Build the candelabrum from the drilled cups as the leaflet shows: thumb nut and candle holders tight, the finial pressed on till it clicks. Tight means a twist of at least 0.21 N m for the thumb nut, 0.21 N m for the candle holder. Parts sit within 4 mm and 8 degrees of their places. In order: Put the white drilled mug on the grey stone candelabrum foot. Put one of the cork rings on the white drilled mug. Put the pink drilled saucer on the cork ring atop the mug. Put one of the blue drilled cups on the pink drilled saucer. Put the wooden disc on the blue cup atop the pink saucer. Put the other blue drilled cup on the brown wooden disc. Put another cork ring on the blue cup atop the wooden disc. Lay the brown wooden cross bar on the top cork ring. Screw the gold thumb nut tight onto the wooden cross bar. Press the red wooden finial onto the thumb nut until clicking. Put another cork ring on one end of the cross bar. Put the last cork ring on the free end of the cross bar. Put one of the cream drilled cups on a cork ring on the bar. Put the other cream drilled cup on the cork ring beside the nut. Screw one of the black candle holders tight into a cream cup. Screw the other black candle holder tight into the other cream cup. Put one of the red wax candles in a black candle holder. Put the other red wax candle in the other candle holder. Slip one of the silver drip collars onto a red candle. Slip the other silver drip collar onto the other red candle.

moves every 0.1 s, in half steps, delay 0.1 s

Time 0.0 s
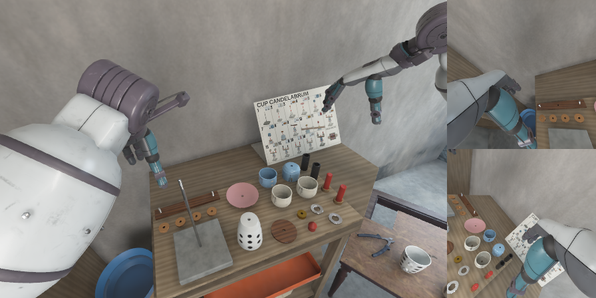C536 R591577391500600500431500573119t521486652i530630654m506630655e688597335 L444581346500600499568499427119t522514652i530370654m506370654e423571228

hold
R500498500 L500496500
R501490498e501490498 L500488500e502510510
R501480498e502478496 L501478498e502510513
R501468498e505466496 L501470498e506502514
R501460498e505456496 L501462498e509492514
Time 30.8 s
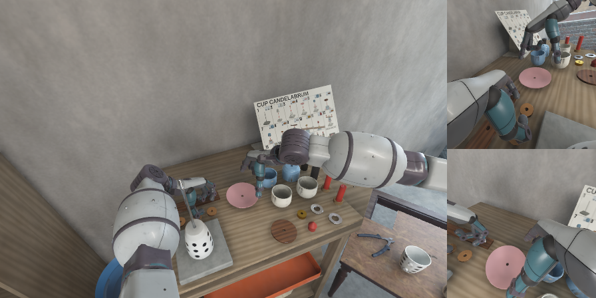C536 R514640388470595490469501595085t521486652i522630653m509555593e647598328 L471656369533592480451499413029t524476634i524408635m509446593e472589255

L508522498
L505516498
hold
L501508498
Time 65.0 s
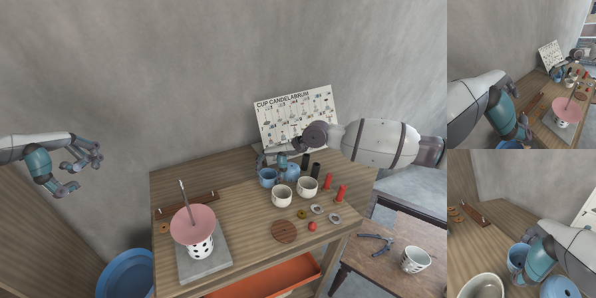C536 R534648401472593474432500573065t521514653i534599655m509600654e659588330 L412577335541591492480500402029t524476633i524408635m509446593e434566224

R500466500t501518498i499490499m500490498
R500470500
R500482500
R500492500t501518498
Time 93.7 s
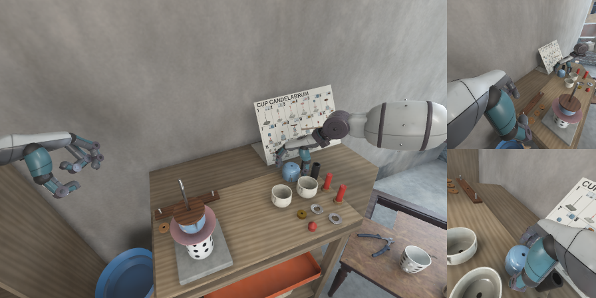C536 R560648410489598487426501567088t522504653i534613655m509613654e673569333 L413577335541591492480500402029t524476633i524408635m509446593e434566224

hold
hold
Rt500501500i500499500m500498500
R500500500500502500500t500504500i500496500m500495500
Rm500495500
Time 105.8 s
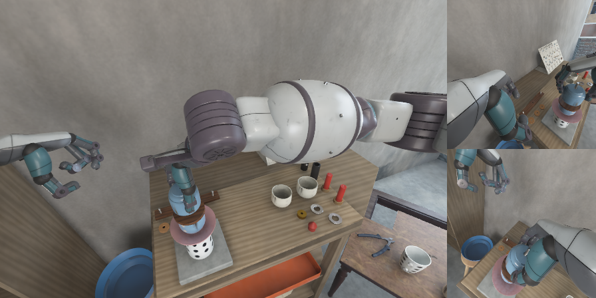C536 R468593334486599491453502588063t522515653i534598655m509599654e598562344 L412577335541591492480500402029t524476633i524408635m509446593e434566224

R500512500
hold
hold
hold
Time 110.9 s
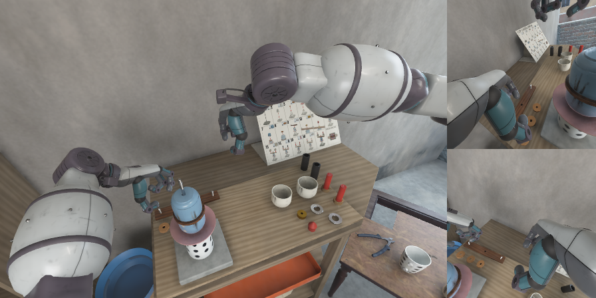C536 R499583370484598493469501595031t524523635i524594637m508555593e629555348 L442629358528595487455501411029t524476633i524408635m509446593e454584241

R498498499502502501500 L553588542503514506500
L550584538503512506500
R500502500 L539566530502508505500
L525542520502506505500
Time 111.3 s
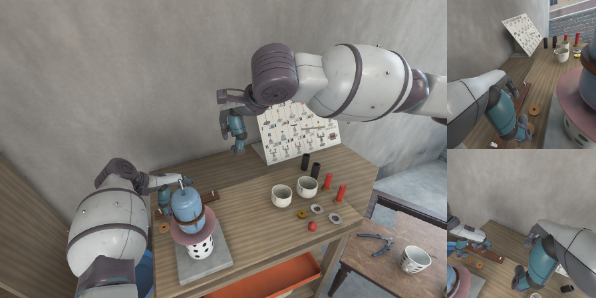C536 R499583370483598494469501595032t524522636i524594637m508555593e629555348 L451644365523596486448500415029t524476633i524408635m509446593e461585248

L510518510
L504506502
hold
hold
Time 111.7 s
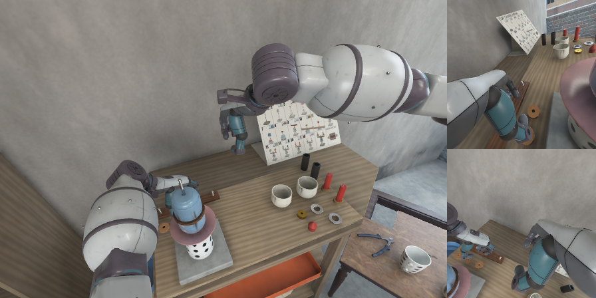C536 R499583370483598494469500595032t524522636i524594637m508555593e629555348 L453648367522597486446500416029t524476633i524408635m509446593e465584252

L507512495
L516524491e496520482
L522540484e496530478
L522544484
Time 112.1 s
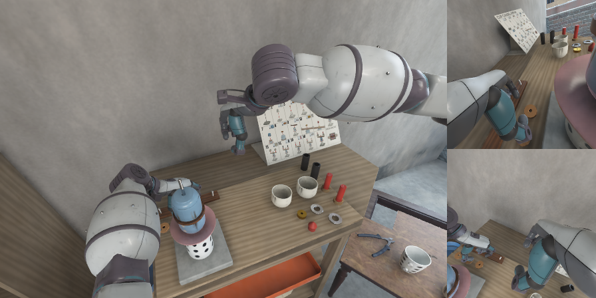C536 R499584370483598494469501595032t524522636i524594637m508555593e629555348 L456651365521597486446499416029t524476633i524408635m509446593e465587250

L518546487
L513540493
L507524499
L505518498
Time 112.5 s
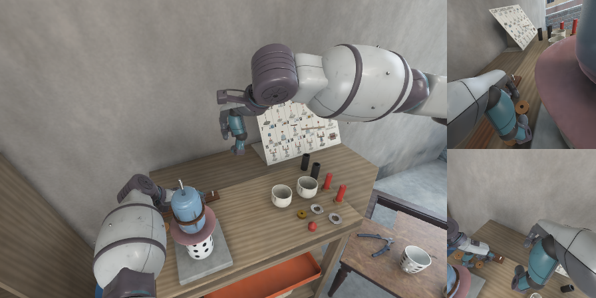C536 R499583370483598494469500595032t524522636i524594637m508555593e629555348 L458660363521597486446500416029t524476633i524408635m509446593e466592247

hold
hold
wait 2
Lt500498500i500502500
Lt500495500i501505500
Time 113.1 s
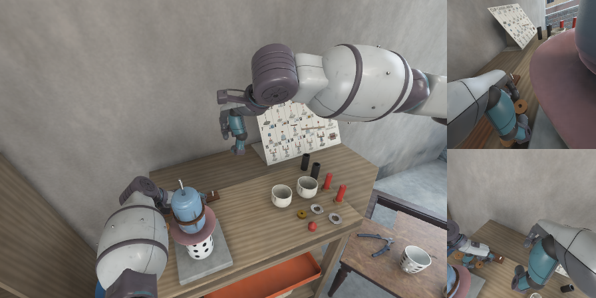C536 R499583370483598494469501595032t524522636i524594637m508555593e629555348 L459661363521597486446500416028t524475633i524408635m509446593e466593247

hold
Lt500496500i501504500
Li500504500
Lt499498500i500504500
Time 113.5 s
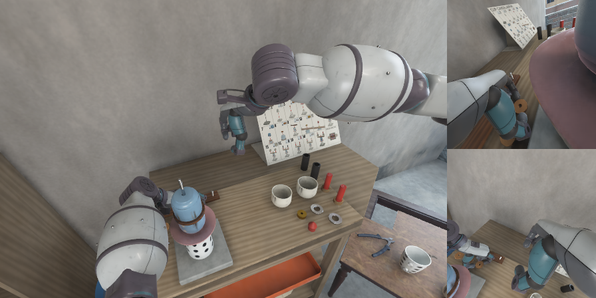C536 R499583370483598494469500595032t524522636i524594637m508555593e629555348 L459661363521597486446500416021t525471633i526413635m509446593e466593247

Lt499498500i500504500
Lt500497500i500501500
Lt500500499
Lt500498499i500503499m500500497
Lt500497499i501505498m500501496
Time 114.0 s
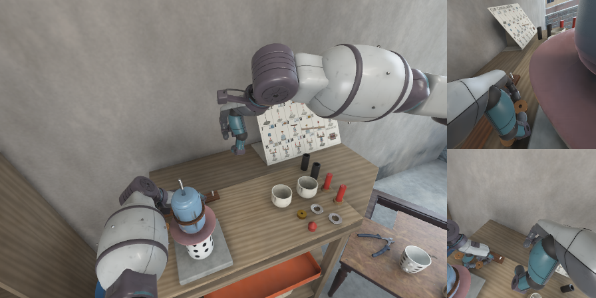C536 R499583370483598494469500595032t524522636i524594637m508555593e629555348 L459661363521597486446500416019t524470633i525415635m509446593e466593247

hold
L500498500t501495499i501506499m500500496
L500492500t500497500i500504500m500500496
L500482500t500499500i500502500m500500496
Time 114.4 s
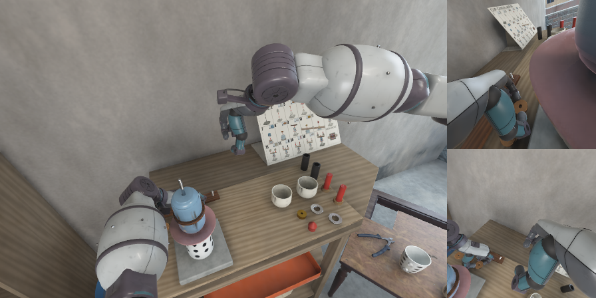C536 R499583370483598494469500595032t524522636i524594637m508555593e629555348 L459661363521597486446500416017t524469633i526417634m509447588e466593247

L500474500m500500496
L500472500m500499498
L500476500
L500486500
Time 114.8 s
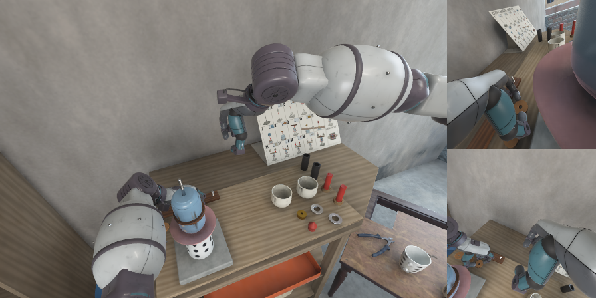C536 R499583370483598494469500595032t524522636i524594637m508555593e629555348 L459657363521597486446500416017t524469634i526417635m509446583e465593246

hold
hold
L493486492498498499500
L486466484498496499500
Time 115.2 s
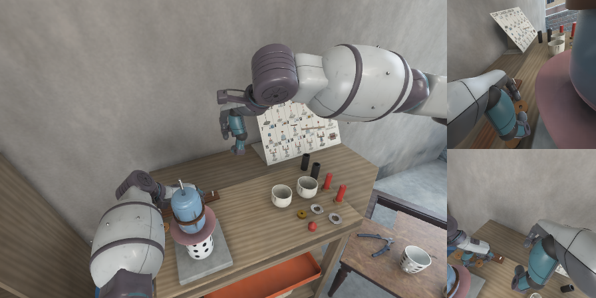C536 R499584370483598494469501595032t524522636i524594637m508555593e629555348 L459654363522597486447500415017t524469634i526417635m509446584e464593245

L473440470500492500500
L465420459500488500500
L457406450498486499500t500498499
L457402448496486498500i500502499e445488441
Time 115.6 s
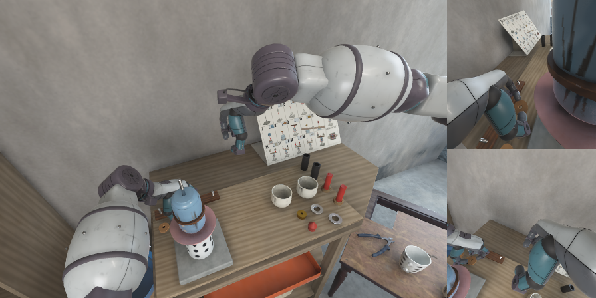C536 R499583370483598494469500595032t524522636i524594637m508555593e629555348 L452639355522597487453499412017t524469634i526417635m509446584e455594234

L461404450496488498500t500497498i500503499m500499498e448482445
L462402452498486499500m500499497
L473398454498486499500t501496498i501504499
L483394455496486498500i501505498m500500497
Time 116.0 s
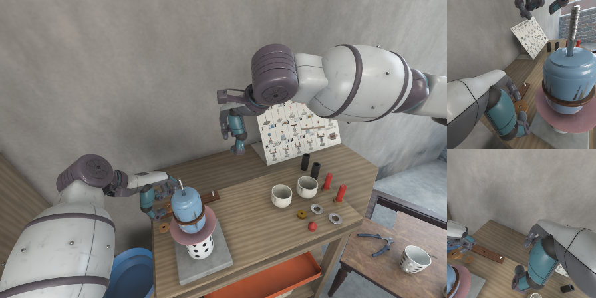C536 R499583370483598494469501595032t524522636i524594637m508555593e629555348 L445622347523597488461498408017t524468633i526417635m509445581e447591226

L501392460496486498500
L513390466496486498500t500495498i501506498
L530392473496486500500m500499499
L544394478496486500500
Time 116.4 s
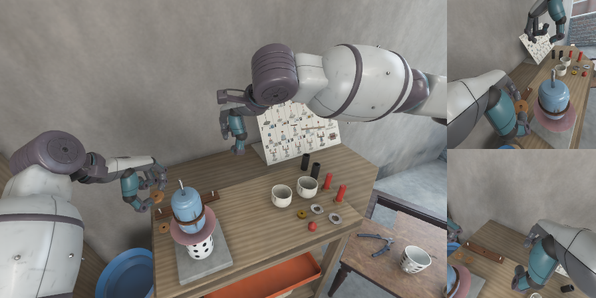C536 R499583370483598494469501595032t524522636i524594637m508555593e629555348 L447597338524596489472496404017t525468633i526417635m509445579e439586218

L553398481497486501500
L557398483498488499500
L560398485498488499500e489464512
L558410485496488498500
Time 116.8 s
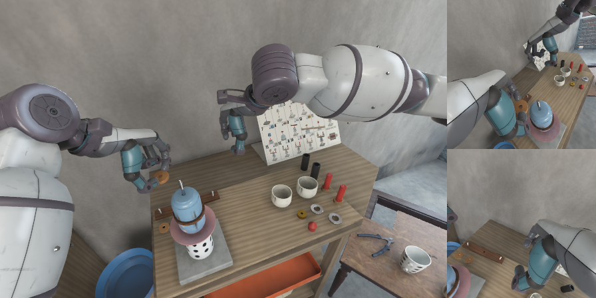C536 R499583370483598494469501595032t524522636i524594637m508555593e629555348 L458576334524596490481495402018t525468633i526417635m509444578e437580218

L550458488496488498500
L539512491496490498500
L521544495498494499500
L505542498
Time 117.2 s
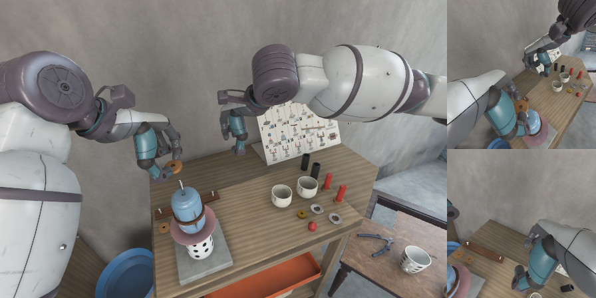C536 R499584370483598494469501595032t524522636i524594637m508555593e629555348 L466573332525596490488493401018t525468633i526417635m509444578e436579219

L500528500i500505499
Lt500497499i500504500m500500501
Lt500498499i500503500m500501502
Lm500501504
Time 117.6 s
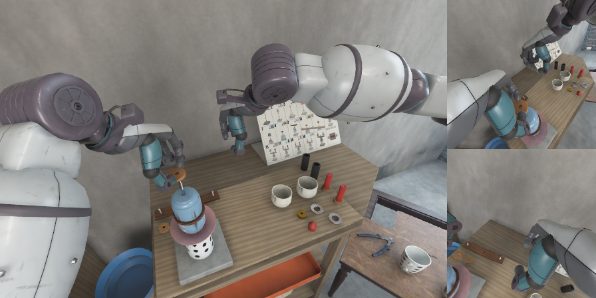C536 R499583370483598494469500595032t524522636i524594637m508555593e629555348 L467577332525596491489493401017t525468634i525417636m509444579e437583217

hold
L500504500
L500506500499500502500
L500510500
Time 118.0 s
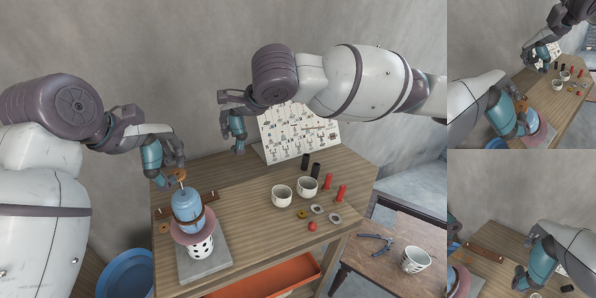C536 R499583370483598494469501595032t524522636i524594637m508555593e629555348 L467578332525596490489493401017t525468634i525417636m509445582e437583217

L502512501497500501500m500500501
L502514501
L499512502
L499510502
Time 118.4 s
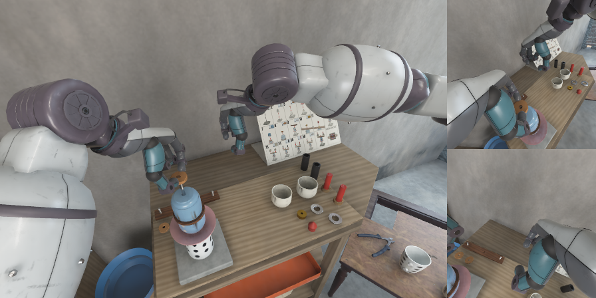C536 R499583370483598494469500595032t524522636i524594637m508555593e629555348 L467580332525596489489492401017t525468634i525417636m508445583e437583217

L500508500
hold
hold
L500500500
hold
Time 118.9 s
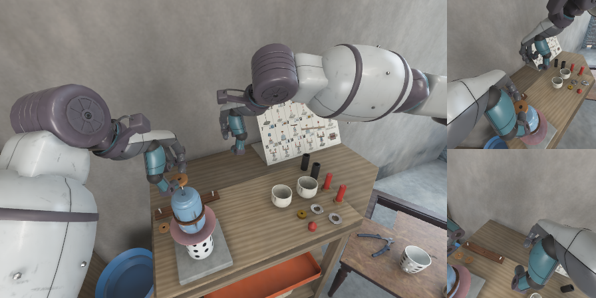C536 R499583370483598494469500595032t524522636i524594637m508555593e629555348 L467581332525596489489492401017t525468634i525417636m508445583e438584216

L500502500
L500512500502500501500
L500524500
L499542497
L498552499
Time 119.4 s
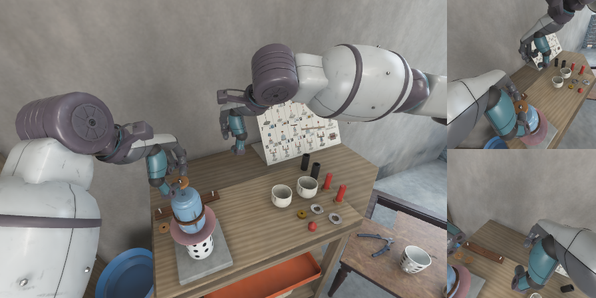C536 R499583370483598494469501595032t524522636i524594637m508555593e629555348 L467586332524596490488492401017t525468634i525417636m508445583e438586214

L500546500
L500530500501500498500
L500512500
hold
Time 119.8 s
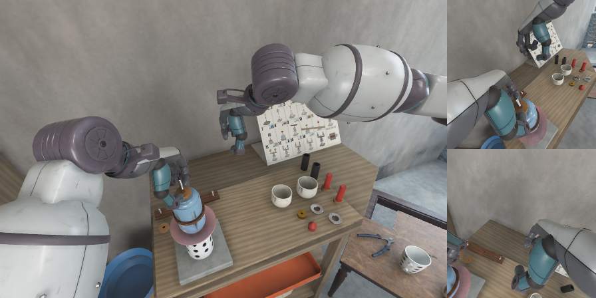C536 R499583370483598494469500595032t524522636i524594637m508555593e629555348 L467593332525596490488493401017t525468634i525417636m508445583e439590212

hold
hold
R492514502
R481530506499500502500 Lt500499500i500501500
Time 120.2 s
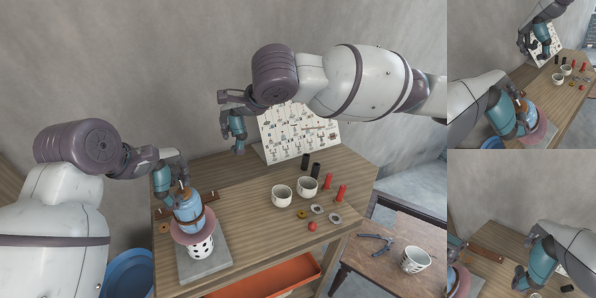C536 R498584370483598494469500595032t524522636i524594637m508555593e629555348 L467593332525596490488493401017t525468634i525417636m508445583e439590212

R465556511497498505500 Lt500501500i500499500
R453574516498498508500e477536492 L499498502
R446590517497500510500e472544489 L496488503t500501500i500499500
R443590517497500510500e468546488 L492472502t500502500i500499500
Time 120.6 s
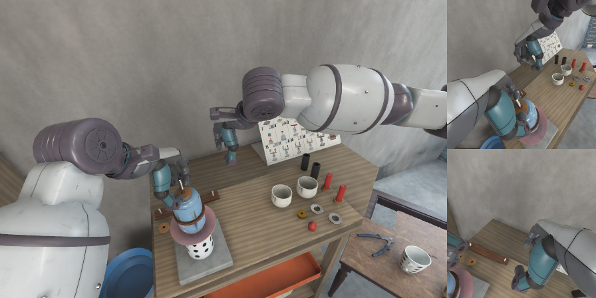C536 R491596372480598492469501595032t524522636i524594637m508555593e625560347 L467592332525596490488493401019t525469634i525416636m508445583e439590212

R443592517497500510500e466550484 L478448502501498498500t500504500i499496500
R443592517499500511500e464550483 L468436501502496492500t500507500i499493499m500501505
R443596517499500511500e463550480 L451452494503490481500t499508505i499491503m500501507
R441598516499500511500e461550479 L441482487506486472500t496509509i498491507m500500507
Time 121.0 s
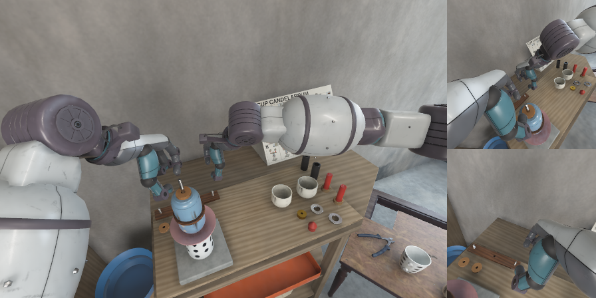C536 R478616377473596489468502595032t524522636i524594637m508555593e616572344 L461581333531595492491495401028t524476635i524409636m508446587e437585214

R440594515499500511500e458548477 L433498480506484467500t498505507m500500505
R441592516499500511500e454548476 L433502480507484465500t497502503i499497504
R443590517499500511500e453544473 L438504481507484465500t498500501
R448588517499502511500e453542473 L440508481506484467500m500500501
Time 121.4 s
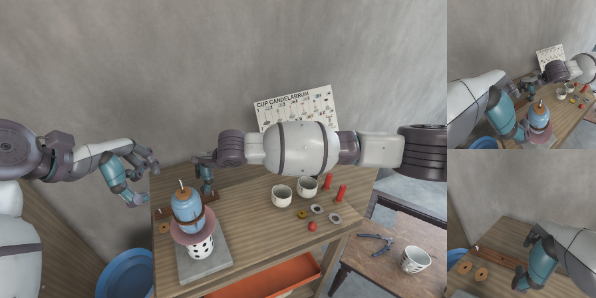C536 R466635380468594487468502595032t524522636i524594637m508555593e606581339 L449581329553585501502500400036t521481641i523403643m508446592e437590206

R459566512500502509500 L440506481506484467500t502500500
R473544508501500507500 L438506481504484466500
R488520505 L438506481504484466500
L441506480506484467500
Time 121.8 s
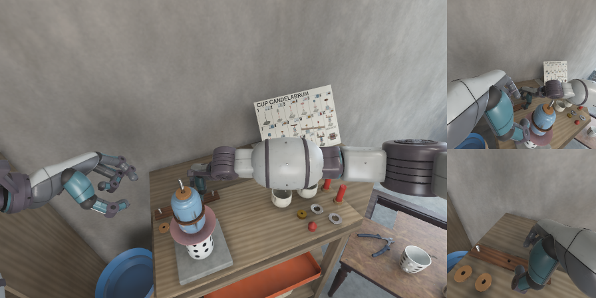C536 R459645382464592487468501595032t524522636i524594637m508555593e600585336 L438581327569572510512502401036t522481642i523403643m508446593e438594201

L442508481507484465500
R500500500 L442508481507484465500
L441508482506484467500
L441508482505484469500
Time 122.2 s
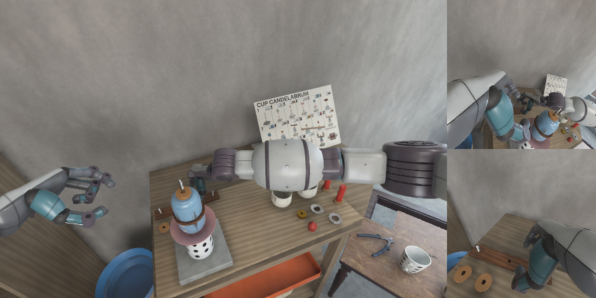C536 R459645382463592487468500595032t524522636i524594637m508555593e600586336 L425581323583551523525502403036t523481642i523403643m508446593e440600196

L454506485505488473500
L468504488504492480500
L485502494
L494502499500498496500
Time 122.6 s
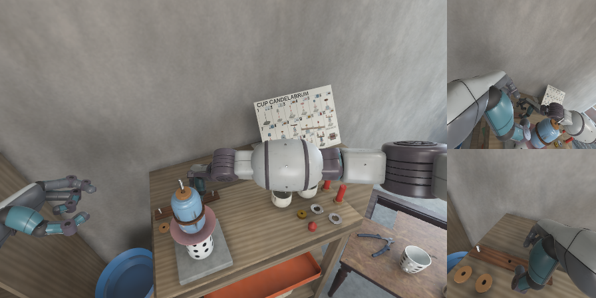C536 R459645382463592487468500595032t524522636i524594637m508555593e600586336 L418582321588538529532500405036t523481642i523403643m508446593e441602195

hold
hold
R490512497
R479526493500500496500
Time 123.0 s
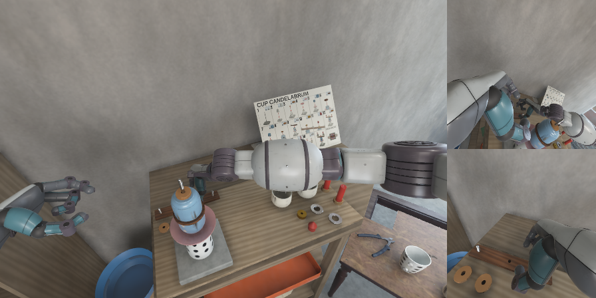C536 R459645382463592487468500595032t524522636i524594637m508555593e600586336 L418582321588537530532500405036t523481642i523403643m508446593e442602195

R470542488
R464548487503498495500
R472552489e460512481
R480544491
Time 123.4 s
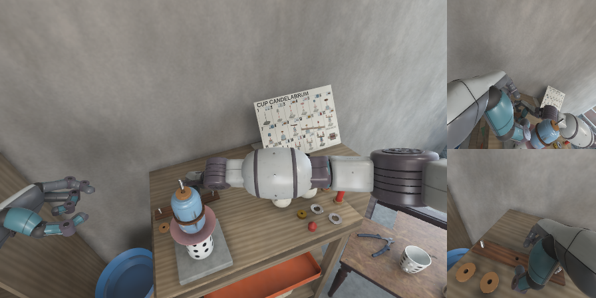C536 R452656380467593487467501594032t524522636i524594637m508555593e590589332 L418582321588537530532500405036t523481642i523403643m508446593e442602195

R488528496
R495518497
R497508501
Ri500500501
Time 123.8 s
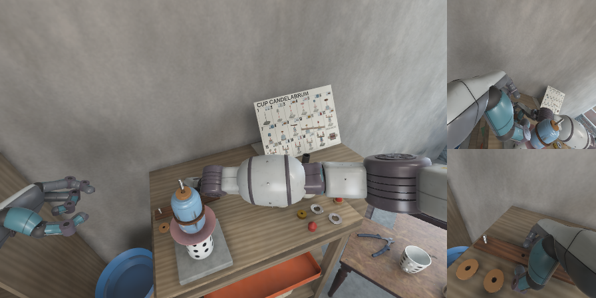C536 R451659380466593488467501594032t524522635i524594637m508555593e588590330 L418582321588537530532500405036t523481642i523403643m508446593e442602195

Rt500500501
hold
Rt500502498i500498498
Rt500505498i501495498
Rt500505498
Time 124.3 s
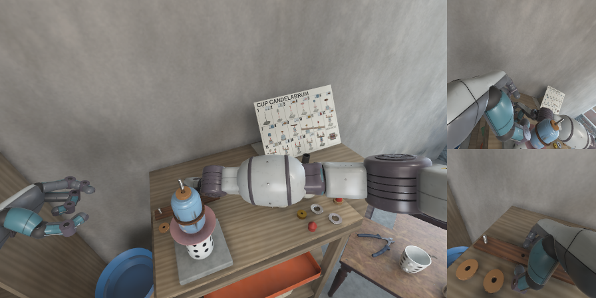C536 R451659380466593488467500595031t524522635i524593637m508555593e588590330 L418582321588537530532500405036t523481642i523403643m508446593e442602195

hold
Ri501495500
Rt500501500
Rt500503500i501495500
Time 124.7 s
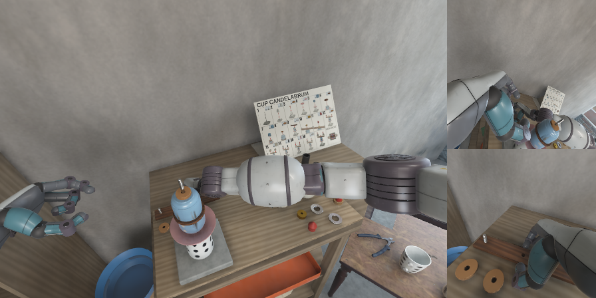C536 R451660380466593488467500595023t524527633i525587635m508555593e588590330 L418582321588537530532500405036t523481642i523403643m508446593e442602195

Rt500504500i499500500
Rt500502499i500498499m500500499
Rt500505499i500495498m500499496
R500500500t500507498i501491497
R500496500t500504499i501494498m500500496
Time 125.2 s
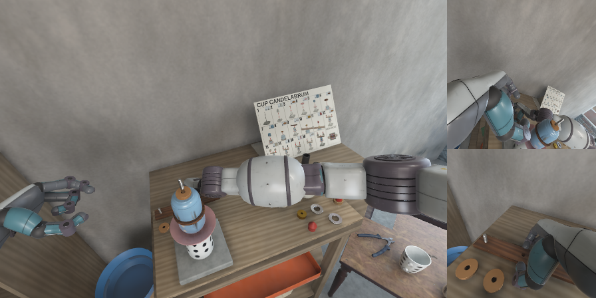C536 R451660380466593488467500595020t524529633i525585635m508554590e588590330 L418582321588537530532500405036t523481642i523403643m508446593e442602195

R500492500t500503499i501496499m500500496
R500482500m501500496
R500474500m501500496
R500470500m500500496
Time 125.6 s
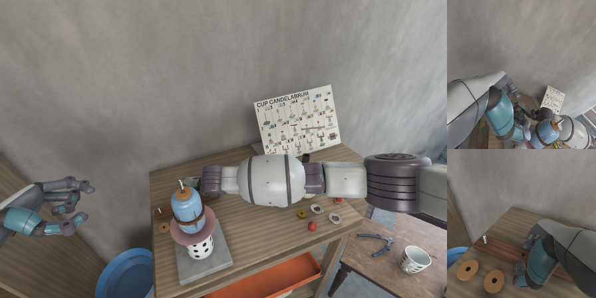C536 R451657380466593488467500595020t524530633i526585635m509554585e589589331 L418582321588537530532500405036t523481642i523403643m508446593e442602195

R500472500i500495498m500500496
R500482500t500504499i500494498m500500496
Ri501493498m500501497
Rt500505498i501492497m500501498
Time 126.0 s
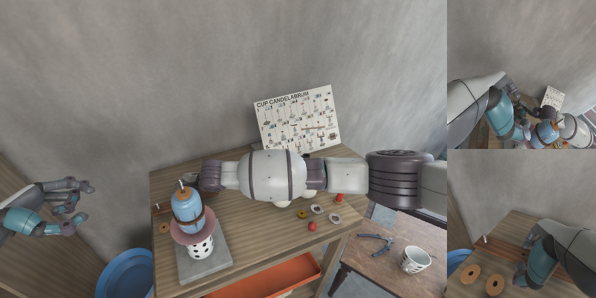C536 R451653380466593488467500595020t524530633i525585635m509554581e589588331 L418582321588537530532500405036t523481642i523403643m508446593e442602195

Rt500506498
R500496500t500507498i501491497m500501499
R500482500
R500464500e505480512
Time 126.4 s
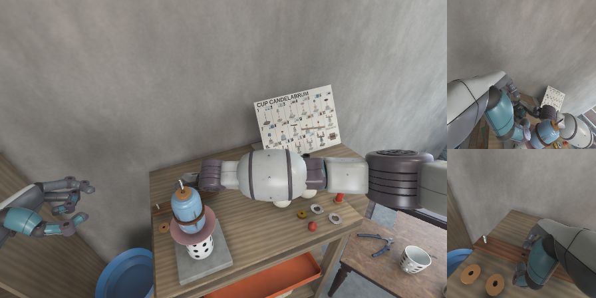C536 R451653380466593488467500595020t524530633i525585635m509556579e589588331 L418582321588537530532500405036t523481642i523403643m508446593e442602195

R500432500e509468521
R500406500e510458524
R500390500e509454525
R500386500e506452523
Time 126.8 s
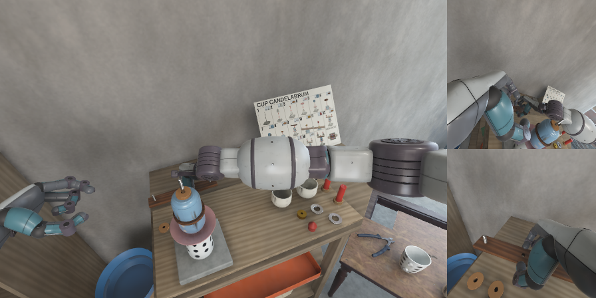C536 R451638380466593488467500595020t524530634i525585635m509556579e591583335 L418582321588537530532500405036t523481642i523403643m508446593e442602195

R501386498498500499500e504452522
R500386496e502452522
R504386488e505450521
R510390478e508454518
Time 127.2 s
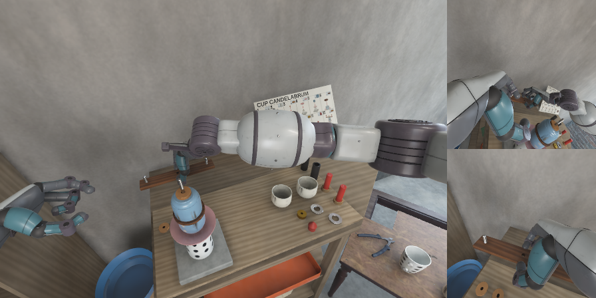C536 R451615379466593488468500595020t524530634i525585635m509556579e592573339 L418582321588537530532500405036t523481642i523403643m508446593e442602195

R514390465e511458517
R518396453e512460516
R523408440e516466513
R526416430e517470511
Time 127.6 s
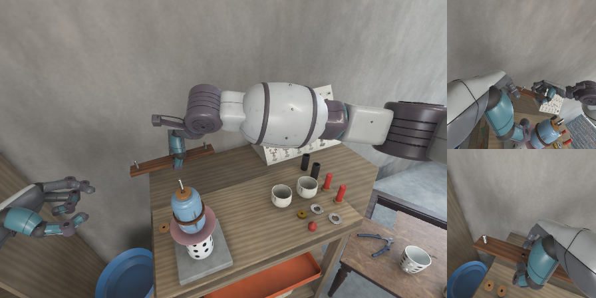C536 R454594371466593488468500595020t524530634i525585635m509556579e595565343 L418582321588537529532500405036t523481642i523403643m508446593e442602195

R531422421498500499500e517474511
R533428416e513476509
R533430416e509476509
R532428415e505472507
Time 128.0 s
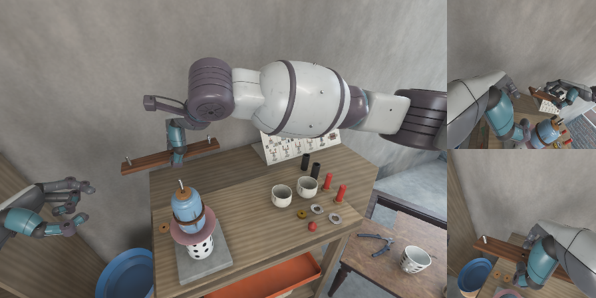C536 R460578355465593488468500595020t524530634i525585635m509556579e599560345 L418582321588537529532500405036t523481642i523403643m508446593e442602195

R533434413498500499500e499472506
R532440415e497474505
R525486432
R518538453
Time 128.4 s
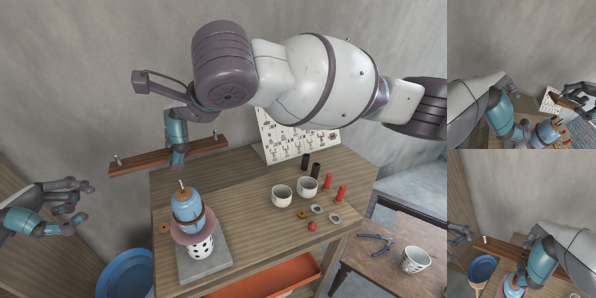C536 R467566338465593489468500595020t524530634i525585635m509556579e600555347 L418582321588537530532500405036t523481642i523403643m508446593e442602195

R510562478
R503548495
R500524500
R499510497
